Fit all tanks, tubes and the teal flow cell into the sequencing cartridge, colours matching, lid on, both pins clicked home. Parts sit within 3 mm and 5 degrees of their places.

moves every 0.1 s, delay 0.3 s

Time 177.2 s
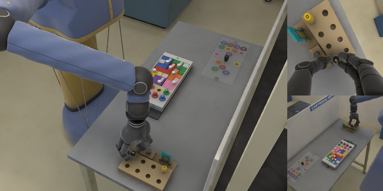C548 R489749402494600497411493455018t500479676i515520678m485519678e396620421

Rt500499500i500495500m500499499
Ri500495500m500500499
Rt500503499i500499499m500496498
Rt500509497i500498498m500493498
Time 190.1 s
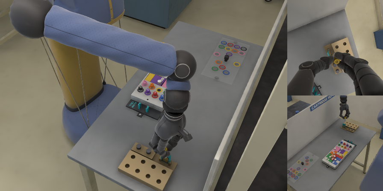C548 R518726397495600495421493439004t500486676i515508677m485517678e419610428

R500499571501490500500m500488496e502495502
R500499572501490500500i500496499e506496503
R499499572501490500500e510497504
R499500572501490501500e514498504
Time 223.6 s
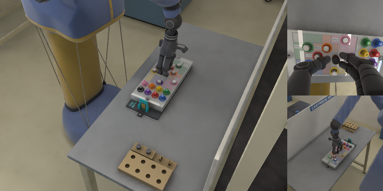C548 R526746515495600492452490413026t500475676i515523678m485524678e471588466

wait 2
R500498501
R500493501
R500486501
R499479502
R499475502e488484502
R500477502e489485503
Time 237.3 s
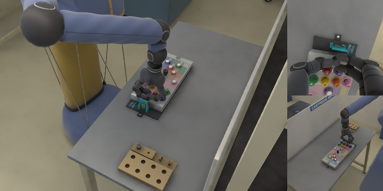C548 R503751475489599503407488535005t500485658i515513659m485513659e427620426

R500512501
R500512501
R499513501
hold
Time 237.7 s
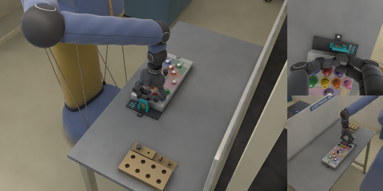C548 R504753475489599503407488535004t500486657i515512659m485513658e428621426

hold
R499509500t500510495i500490496m500489496
R499507501t500503499i500496499m500496499
R499505501t500499500i500500501m500500501
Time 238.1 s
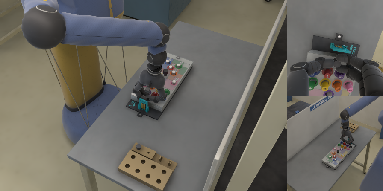C548 R504754475489599503407489535003t500487655i515512658m485513658e428622426

R499503501t500498500i500501500m500501500
R499501501t500497500i500503500m500502500
R499499501t500496501i500504500m500504501
R499496501t500493502i500508501m500506502
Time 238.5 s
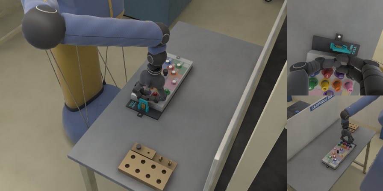C548 R504754475489599503407489535005t500486655i515513658m485514658e428622426

R499492502t500492503i500509502m500507503
R496486503t500494503m500507503e494490501
R493482504t500498502i500502502m500503502e491488501
R490484505m500500501
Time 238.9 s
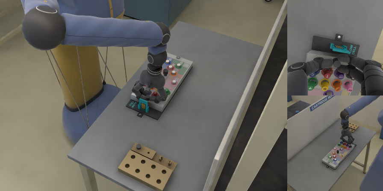C548 R503753474489599503407488535016t500481656i515518658m485519659e427621426

R488489505m500498499
R490497504i500499500m500498499
R493504503
R497510503
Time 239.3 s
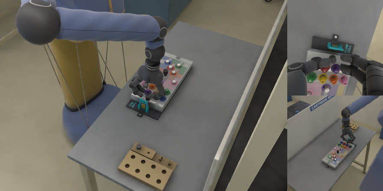C548 R501748475489599503407489535024t500477658i515522660m485523661e424617426

R499511502
R500513502
R499516502t500498503
R498518502t500496505
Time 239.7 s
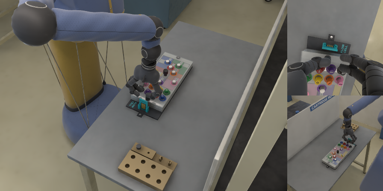C548 R498749476489599503407489535021t500478657i515522660m485522660e422619426

R498517502t500494507
R497516502t500492509
Rt500490511
Rt500488513
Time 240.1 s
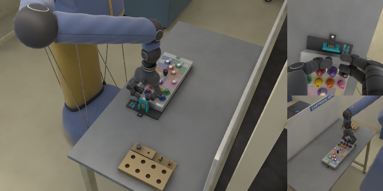C548 R499752476491600502407490535016t500483651i515522660m485521660e422621425

Rt500487514
R496513502t500485515
R496503502t500483516
R496491502t500482517e503493503
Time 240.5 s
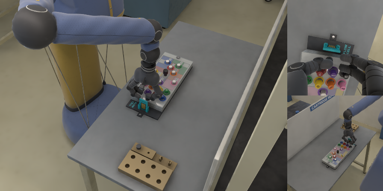C548 R499752476492600502407492535016t500483651i515522660m485521660e422621425

R498480501t500482515e499486504
R500473498t500485510e495484504
R499473486500502502500t500498500
R497477471500504501500t500509492
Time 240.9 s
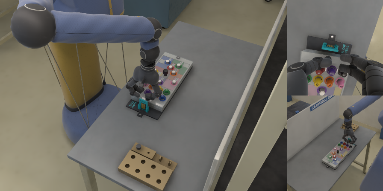C548 R498748476490600502407490535025t500474663i515522660m485521660e421617426

R496485456500505500500t500512490
R496492446500506499500e470502494
R496496440500507499500t500505496e473504495
R496497439499508499500e476507495
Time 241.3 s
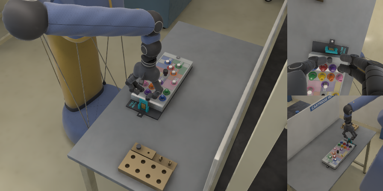C548 R497739469489599503408489538032t500467666i515522660m485521660e415613426

R496499439498508499500e481507496
R496500441498507499500e487506497
R496503445499506499500
R496507451499506499500
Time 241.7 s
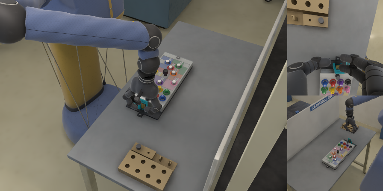C548 R495737441491599505413490548022t500477659i515522660m485521660e401615423

R497512463498505499500
R499516475498503500500
R499522488
R500525498e506513497
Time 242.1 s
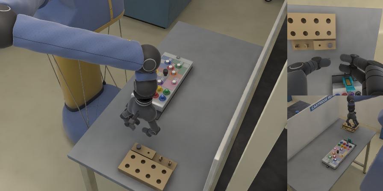C548 R494740417493600506418491556022t500477658i515522660m485521660e398619422

R500522502499500499500e506510498
R500514502e503509498
R500506502
hold
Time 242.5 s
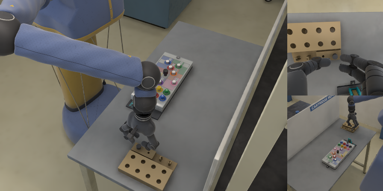C548 R493750412492600505419491558022t500477658i515522660m485521660e400623421

hold
hold
hold
hold
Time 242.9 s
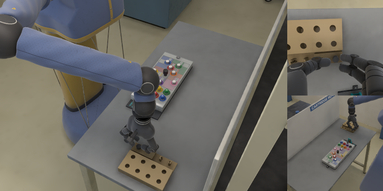C548 R494753412493600505419492558022t500477658i515522660m485521660e400624420

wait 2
R499506502
R499512503500500501500
R499514503
R500510502
R500504502
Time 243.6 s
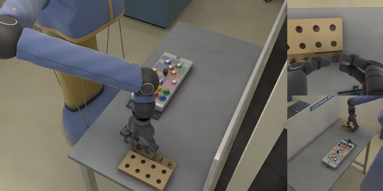C548 R493756413493600505419491558022t500477658i515522660m485521660e401626420

hold
hold
hold
Rt500503500i500495500m500496500
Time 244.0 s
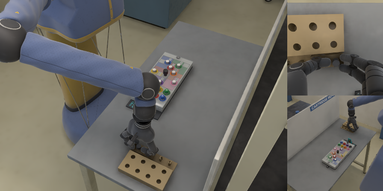C548 R493759413492600505419491558022t500477658i515522660m485521660e401628420

Rt500504500m500495500
Ri500495500
Rt500504500i500495500m500495500
Rt500503500i500495500m500495500
Rt500503500i500495500m500495500
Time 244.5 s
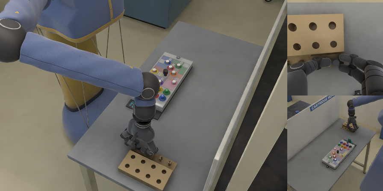C548 R493759413492600505419491558017t500479659i515519660m485519660e401628420

Rt500498500i500494500m500501500
Rt500501499i500499499m500499499
Rt500504497i500497498m500497498
Rt500507496i500497497m500495497
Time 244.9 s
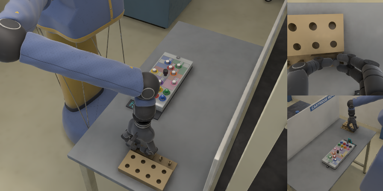C548 R493759413492600505419491558009t500482659i515513661m485514661e401628420

R500497501t500505497i500497498m500496498
R500487501t500505498m500496498
R500475501i500497498
R500467502t500505498i500496498m500495498
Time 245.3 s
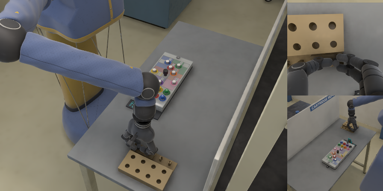C548 R493759413492600505419491558008t500483658i515512660m485514659e401628420

R500464502e496483504
R500465502t500505498i500495498
R501467504i500496498
R506473516i500495498
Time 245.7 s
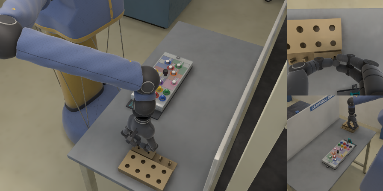C548 R493749413493600505419491558007t500483658i515512660m485514659e398622421

R511479531i500496498
R516486544e515493503
R520491553e521493504
R522495560e526496504
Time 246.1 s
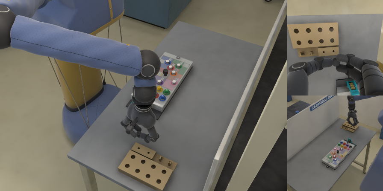C548 R494737416493600505419491558007t500483658i515512660m485513659e398617422

R523497563e529499504
R523499564t500506498i500495498m500495498e533499505
R524499565t500507497i500494497m500494497e537499507
R524499565e538500508
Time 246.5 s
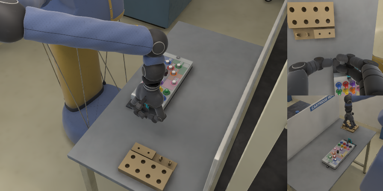C548 R504733440492600504419491558007t500483658i515512660m485513659e410613425

R524499566t500508497i500493497m500493497e541501510
R524499566e543501512
R524499566e546502515
R524499566e546502517
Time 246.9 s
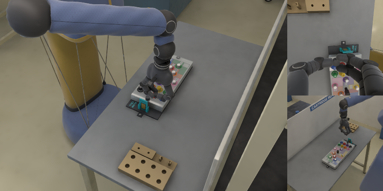C548 R514733468492600504419491558007t500484658i515512660m485513660e427611429

R524500566e547504519
R524499565t500506497e548502523
R524499565i500494497
R524499564
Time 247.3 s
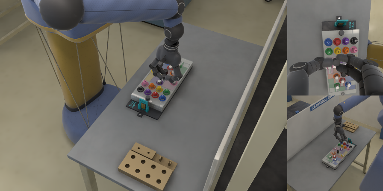C548 R524733496492600504419491558006t500484658i515512660m485513660e448611438

R523500563t500507496i500493496m500492496e547505530
R522502559t500506497i500494497m500493497e543505530
R519505553t500505497m500494497e538508528
R515510544e532512523
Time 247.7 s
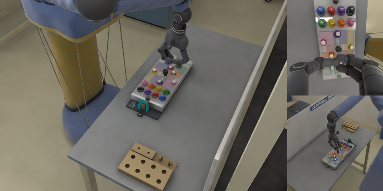C548 R534734523492600504419491558006t500484658i515512660m485513660e470611451

R512515533i500495498
R507521519t500506497
R502523507t500505498
R499520501
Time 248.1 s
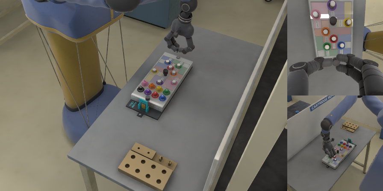C548 R542737544492600504419491558006t500484658i515512660m485513660e485615463

R500514500
R500507502t500505497
R500502502
hold
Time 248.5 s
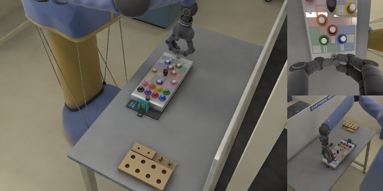C548 R543746547492600505419491558007t500483659i515512660m485513660e488621463

hold
hold
hold
hold
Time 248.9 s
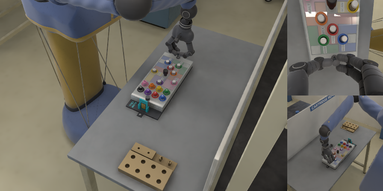C548 R543748547493600505419491558007t500483658i515512660m485513660e488622463

R501502502501500501500
R501505503501500502500
R501507502
R500506502
R499503502
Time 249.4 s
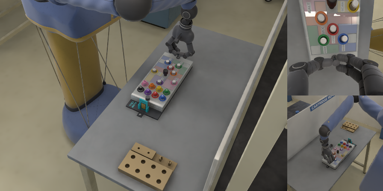C548 R543749547492599506419490558007t500483658i515512660m485513660e488623463

hold
hold
R500501501t500507497i500494497m500494497
R500502502t500510495i500491496m500491495
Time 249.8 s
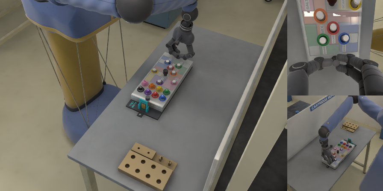C548 R543751548491599506419489558006t500483658i515512660m485513660e489625463

R499504502t500512494i500490495m500490494
R499506502t500513493i500489494m500489493
R499509501t500514492i500488493m500488493
R500511501t500516491i500487492m500486492e502507500
